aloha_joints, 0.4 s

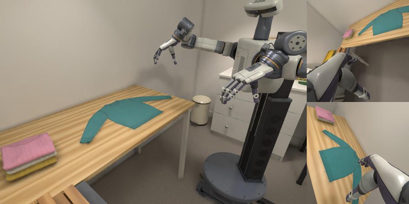R joints 97 17 -72 97 -117 101 -107, 559 8 1101, 0 0 -100, 100 0 0, 96, tips 15 -12 123, 21 106 124, 4 106 125, -13 107 122, -28 104 102. L joints 78 131 -57 137 106 -64 12, 284 437 1064, 0 0 -100, -100 0 0, 96, tips 15 12 123, 21 -106 124, 4 -106 125, -13 -107 122, -28 -104 102. Torso joints 642. Base. Camera 552 1027 1315, 7 -90 -42, -100 -8 1
[1.365, 2.282, -0.996, 2.399, 1.846, -1.111, 0.210, 1.00, 0.015, 0.012, 0.123, 0.021, -0.106, 0.124, 0.004, -0.106, 0.125, -0.013, -0.107, 0.122, -0.028, -0.104, 0.102, 1.701, 0.293, -1.263, 1.692, -2.050, 1.756, -1.865, 1.00, 0.015, -0.012, 0.123, 0.021, 0.106, 0.124, 0.004, 0.106, 0.125, -0.013, 0.107, 0.122, -0.028, 0.104, 0.102, 0.642, 0.000, 0.000, 0.000]

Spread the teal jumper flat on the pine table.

[1.361, 2.278, -0.989, 2.401, 1.843, -1.113, 0.219, 1.00, 0.015, 0.012, 0.123, 0.021, -0.106, 0.124, 0.004, -0.106, 0.125, -0.013, -0.107, 0.122, -0.028, -0.104, 0.102, 1.698, 0.298, -1.262, 1.694, -2.049, 1.753, -1.867, 1.00, 0.015, -0.012, 0.123, 0.021, 0.106, 0.124, 0.004, 0.106, 0.125, -0.013, 0.107, 0.122, -0.028, 0.104, 0.102, 0.642, 0.000, 0.000, -0.071]
